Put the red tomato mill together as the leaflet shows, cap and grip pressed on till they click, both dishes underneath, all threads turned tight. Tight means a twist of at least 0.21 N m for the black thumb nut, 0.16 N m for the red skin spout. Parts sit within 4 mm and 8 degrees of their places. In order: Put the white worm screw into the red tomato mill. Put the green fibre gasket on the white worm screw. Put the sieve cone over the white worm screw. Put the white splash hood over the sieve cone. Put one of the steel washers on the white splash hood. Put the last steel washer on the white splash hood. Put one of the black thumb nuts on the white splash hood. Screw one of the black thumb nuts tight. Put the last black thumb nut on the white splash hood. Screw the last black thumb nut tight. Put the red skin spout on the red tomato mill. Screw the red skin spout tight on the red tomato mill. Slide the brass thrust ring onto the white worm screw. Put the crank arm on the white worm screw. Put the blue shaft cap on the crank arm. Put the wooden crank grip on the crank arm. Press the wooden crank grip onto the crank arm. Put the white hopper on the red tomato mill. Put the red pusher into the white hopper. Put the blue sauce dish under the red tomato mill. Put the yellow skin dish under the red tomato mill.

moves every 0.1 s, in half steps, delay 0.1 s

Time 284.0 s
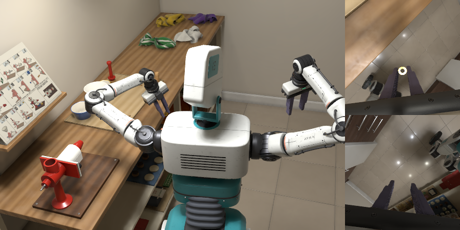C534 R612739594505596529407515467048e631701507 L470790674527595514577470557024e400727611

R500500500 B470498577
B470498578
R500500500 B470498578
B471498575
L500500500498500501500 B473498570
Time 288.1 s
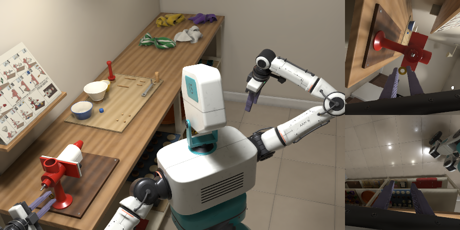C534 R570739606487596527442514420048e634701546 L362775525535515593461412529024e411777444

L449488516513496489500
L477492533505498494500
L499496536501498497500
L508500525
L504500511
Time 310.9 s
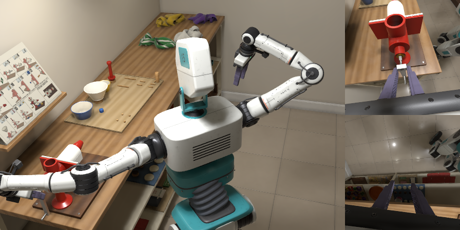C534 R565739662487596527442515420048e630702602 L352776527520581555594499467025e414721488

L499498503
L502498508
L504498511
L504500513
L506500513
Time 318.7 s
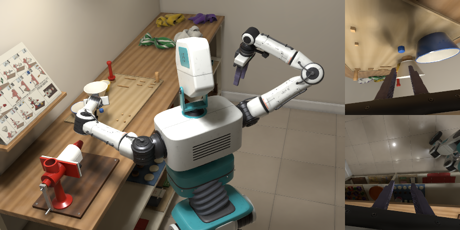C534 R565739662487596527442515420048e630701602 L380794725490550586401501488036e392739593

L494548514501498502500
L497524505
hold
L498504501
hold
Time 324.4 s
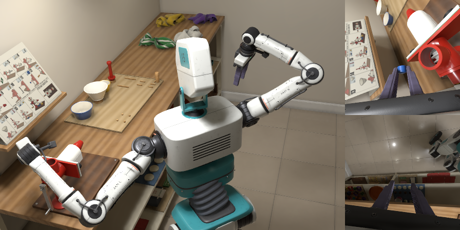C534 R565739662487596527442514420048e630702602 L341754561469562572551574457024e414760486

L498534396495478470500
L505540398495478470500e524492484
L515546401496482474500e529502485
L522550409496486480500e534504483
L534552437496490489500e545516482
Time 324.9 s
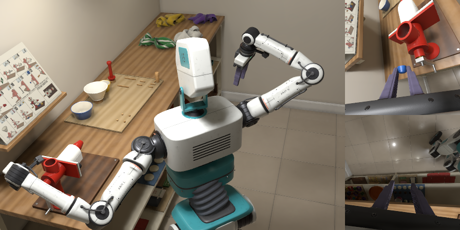C534 R565739662487596527442514420048e630702602 L342764532474572564577555468024e421758481

L542550468498496494500e548528485
L534530502e533522492
L521510525499500498500e514512498
L510502526
L504500513
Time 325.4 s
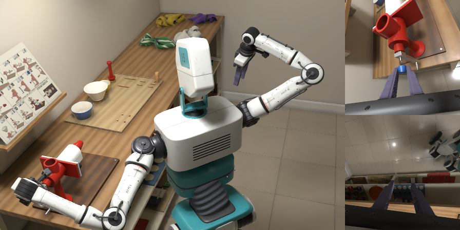C534 R565739661487596527442515420048e630702602 L350774526476575562581550471024e431763478

hold
hold
hold
L501498502
L499498504498500501500
L501500508
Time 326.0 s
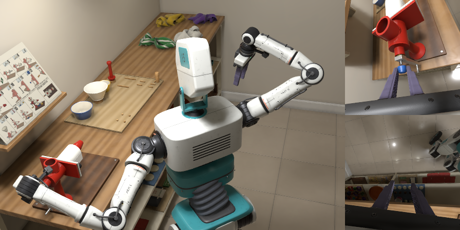C534 R565739662487596527442515420048e630702602 L351774528476575562581550471024e431763478

L503500510
L504500507
L504500507
L502500506
hold
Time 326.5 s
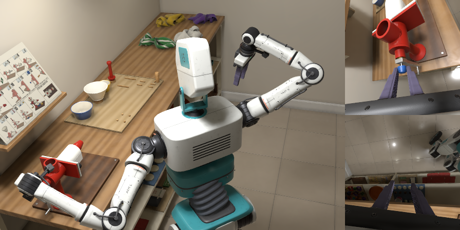C534 R565739661487596527442515420048e630702602 L351774530476575561581550471024e431763478

hold
hold
L502500508
L505500515
L507500517
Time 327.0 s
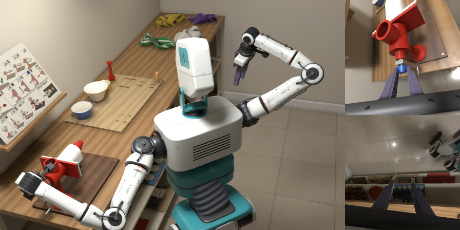C534 R565739661487596527442515420048e630702602 L352774531476575561581550470024e431763478

L507500517
hold
hold
L503500510
L501500504
L499500498
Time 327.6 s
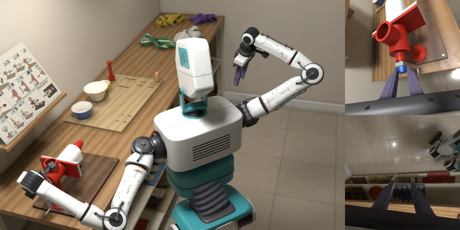C534 R565739661487596527442515420048e630702602 L352774532475576561581550471024e431763478

L496500495
L496500495
hold
L499500496
hold
L499500496
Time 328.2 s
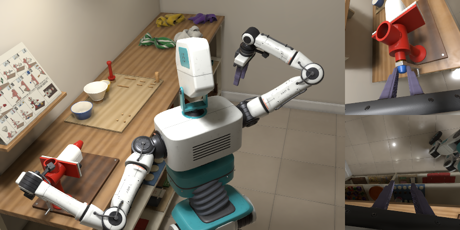C534 R565739662487596527442514420048e630702602 L352774531476575561581550470024e431762478

L501500502
L502500506
L502500508
hold
hold
L501500504500502500511
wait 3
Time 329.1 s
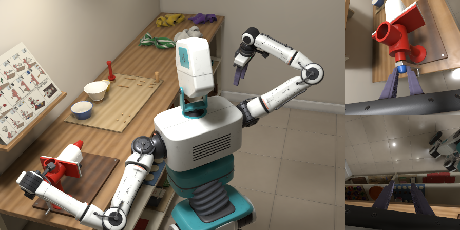C534 R565739661487596527442515420048e630702602 L352774532476575561581550470024e431762478

hold
hold
hold
hold
L506482486e498500501
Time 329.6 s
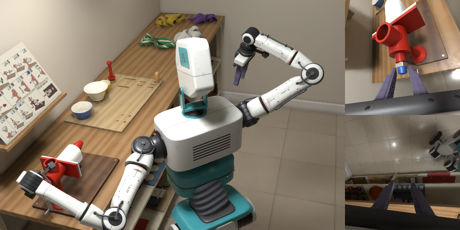C534 R565739662487596527442515420048e630702602 L352774532476575561581550470035e431762478

L510464474
L513444469
L514428477498500501500
L510422512495502506500
L505426549493504511500e469468508
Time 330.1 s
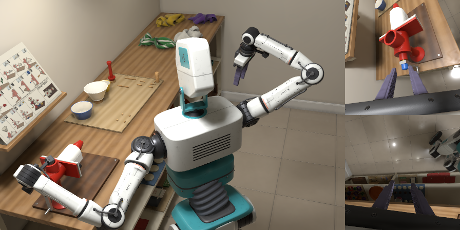C534 R565739661487596527442515420048e630702602 L355760527475576561581551470035e430757477

L505442574490508514500
L507458588487510519500
L513470594486510521500
L518480595486508521500e466480517
L520490596486510521500
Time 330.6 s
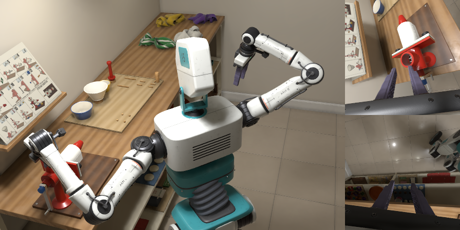C534 R565739662487596527442515420048e630702602 L358747549467578553569558457035e422749480

L522496596486510521500
L526502595484510522500
L530508593484510524500
L532512593486508523500e446480542
L532514593486508521500
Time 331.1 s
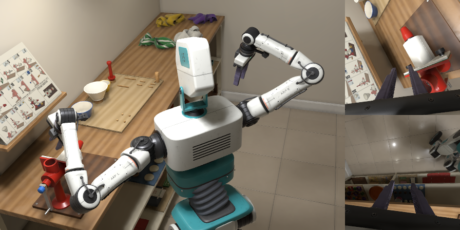C534 R565739662487596527442515420048e630701602 L364747575454577544552563442035e411742486

L532520593483508520500
L533522590481508521500
L535524590481508521500
L531526585483508520500
Re501500502 L525522566486506515500e450524625
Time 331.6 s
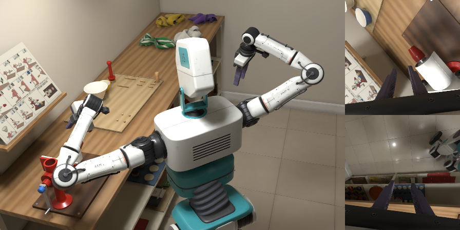C534 R565739662487596527442515420048e630702602 L373753600442574535535561428035e388739512

Re501500502 L519516546488504510500e477496579
L515510535492502509500e490478549
L515512533492502509500e494472542
L516514537490504509500e496468545
L521520552487504511500e497460570
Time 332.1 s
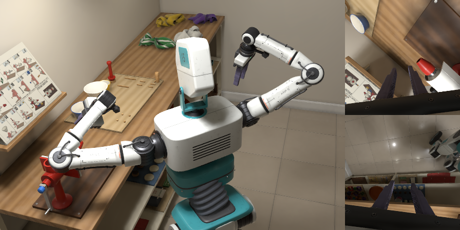C534 R565739661487596527442515420048e630702602 L378757612436571529526557422035e380738535

L527528565481504512500e502448592
L523526560483504514500e508454586
L518518543488502510500e510468564
L509510520
hold
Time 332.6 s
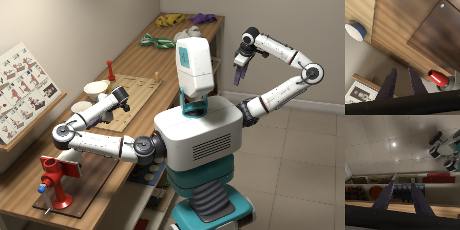C534 R565739662487596527442515420048e630702602 L384763626429567521519548414035e381727556

L500502500
hold
B501500499
B503500494
B507500484
B511500472
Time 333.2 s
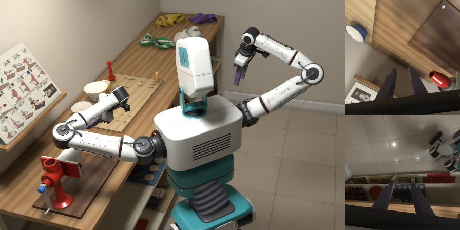C534 R566739662487596527441515420048e630702602 L384763628429567522518548414035e381727558

L501500504 B516499460
B520499450
R503500501 B524499442
R502500499 L501502502 B527499435
L501502502500502500500 B529498430
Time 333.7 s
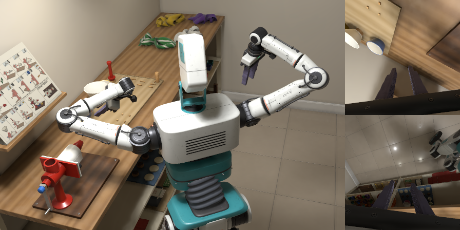C534 R578739661492596528429514431048e632702591 L393763657434567533504548412035e378727589

B530498426
B531498423
L502498499 B531498423
B530497425
B529497429
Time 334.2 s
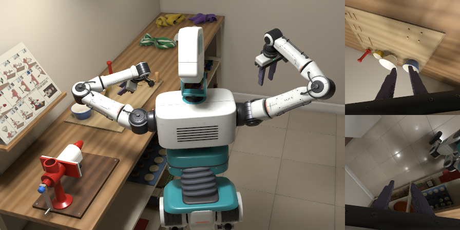C534 R598739655500595530413514453048e630702573 L419763704446567551479548415035e386727643

B527498434
B524499441
L497500499500500500500 B520499449
B516500459
B512500470
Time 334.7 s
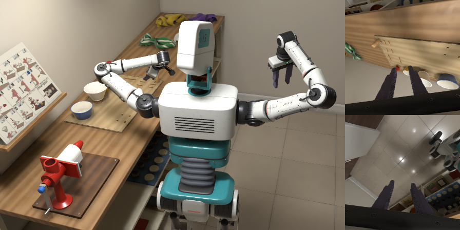C534 R614739647507596529404514476048e625702559 L452763737460567562459548422035e405727685

R498500501 L497500499 B508500481
B504500493
L497500499 B509500507
B522500522
R500502506 B538501535
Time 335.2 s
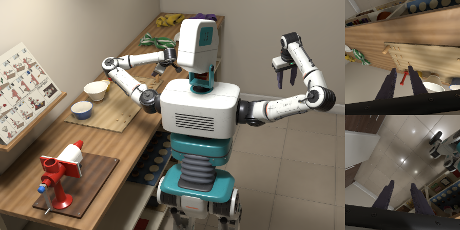C534 R617739645509595529403515481048e624702558 L460763744463567565455548425035e411727695

L500504506498498501500 B549502544
R500500506 B554502548
B552502547
B545502541
B532501530
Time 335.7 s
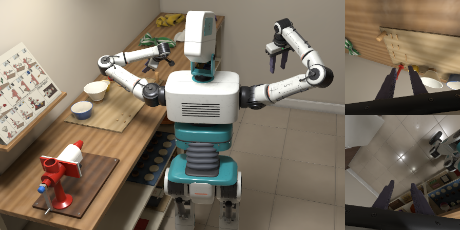C534 R616739687504596529407514466048e636701601 L445763758453567557468547418035e404727702

B516501516
R501500491 L503496497
hold
hold
hold
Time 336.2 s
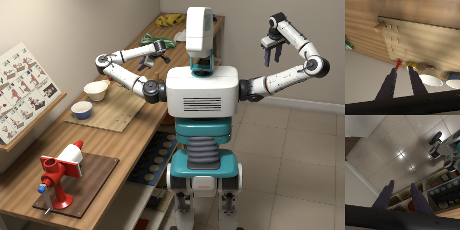C534 R613739700502596529409515460048e639702616 L439763762450567554473547416035e401727704

L498502501
R500498500
hold
hold
hold
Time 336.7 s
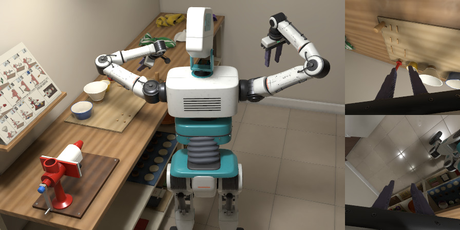C534 R613739701502596529409514460048e639702616 L439763762450567554473547416035e401727704

L503500501
L514506510497500505500
L528514523495502510500e537482537
L545526536490504516500e561466552
L556534545488502521500e585452561
L560538550486502523500e603446562
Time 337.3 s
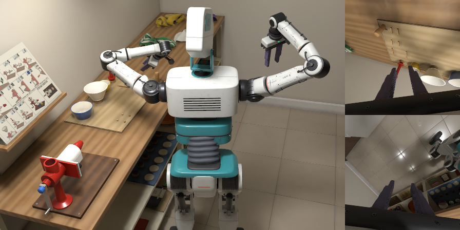C534 R613739701503596529409515460048e639702616 L444766767446566552469542415035e409723712

L561540552484502522500e616450554
L561542554481500521500e624458547
L559544555481500521500e625484544
L556546556481500519500e614516541
L554552556478500517500
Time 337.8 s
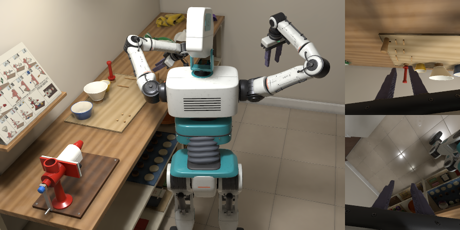C534 R613739701503596529409515460048e639702616 L461777782432560541462519409035e441712727

L548556560481500512500
L540560559484500509500
L514560552491502505500
L492558542496504501500
L476548529
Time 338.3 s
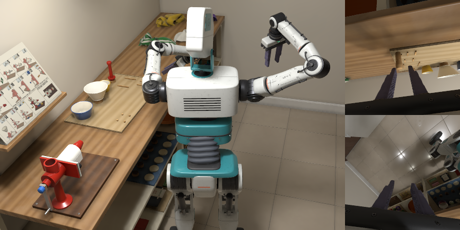C534 R613739701503596529409515460048e639702616 L471792797424557531463500407035e466727735

L472536517
L482518508
L494506502500500500500
hold
hold
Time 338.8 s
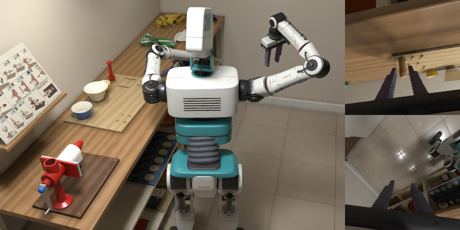C534 R613739701502596529409515460048e639702616 L466800802424557531462500408035e465732736

hold
hold
L499500498
hold
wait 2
L487510506
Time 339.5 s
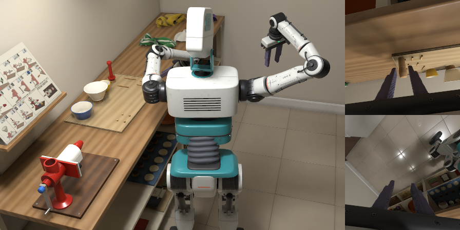C534 R613739701502596529409514460048e639702616 L466800801424557531462500408035e465732736

L475522512
L467530515
L467530515
L470530512
L476524510
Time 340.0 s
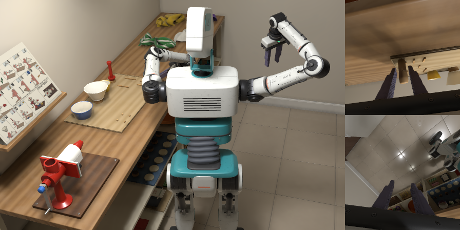C534 R613739701502596529409514460048e639702616 L460806804424557531462499408035e462736736

L485514507
hold
hold
L502500499502500499465
hold
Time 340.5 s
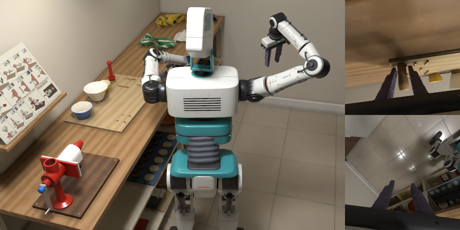C534 R613739701502596529409514460048e639702616 L456809806424557531462500408035e460738736

hold
hold
hold
hold
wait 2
L499478498
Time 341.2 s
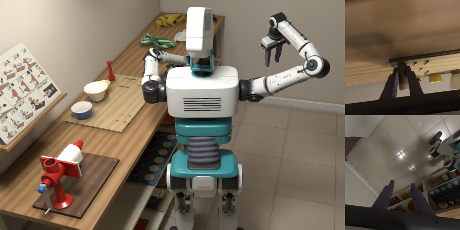C534 R613739701502596529409514460048e639702616 L457809806424557531462500408023e460738736

L499458492499500498500
L501460462495502491500
L501472430492504482500
L502482415490506474500
L504488415488508470500
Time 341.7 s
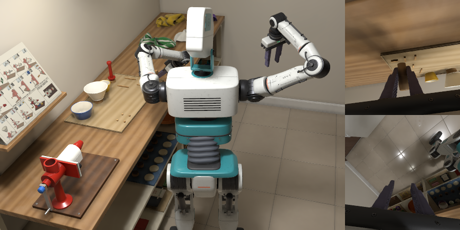C534 R613739701502596529409514460048e639702616 L457801795431565532459501409023e450728734

L507492416488508468500
L511494415487508466500
L512494412487510466500
L514492412487510466500
L518490412487510466500
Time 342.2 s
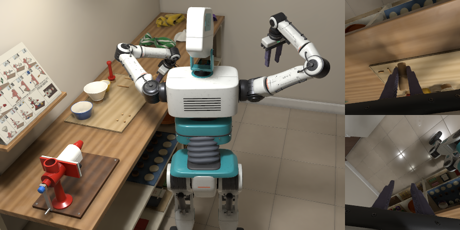C534 R613739701502596529409514460048e639702616 L460799772458586530451506413023e425721723

L523490413490510468500
L533490418490510468500
L540490428490510470500
L542494459492508475500
L536498488492506482500
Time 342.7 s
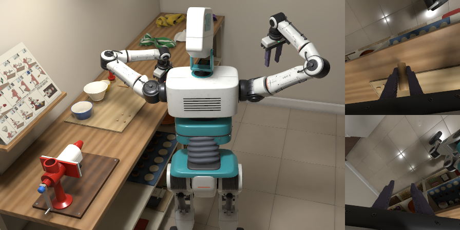C534 R613739701502596529409514460048e639702616 L468796751487596526446515417023e407724709

L523500501494504489500
hold
hold
hold
hold
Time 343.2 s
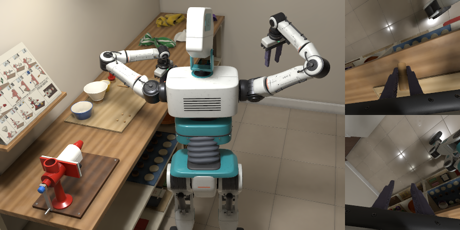C534 R613739701502596529409515460048e639702616 L472795751494597523445516418023e406725709

B495500506
B487500517
B478499529
L497498497 B470499539
B463499549
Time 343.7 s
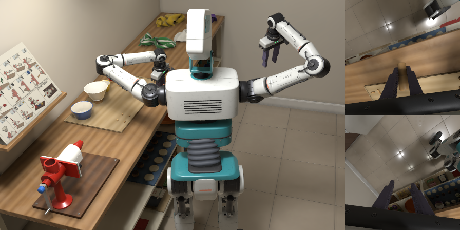C534 R609739700501596529412514455048e640702617 L465796741493597523450516415023e402725698

R498500501 B456498558
L499500498 B451497565
B447496571
B444496575
R500500500 L499500498 B443496576
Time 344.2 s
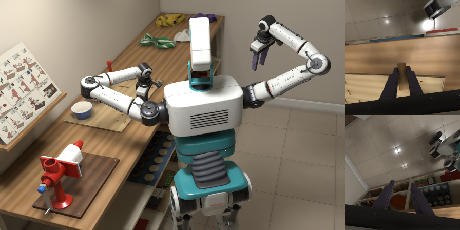C534 R592739693494596529425515435048e642701620 L443796698488597520472516405023e392725645

Le502492499 B443496576
B444496574
B447496570
B452497565
B457498558
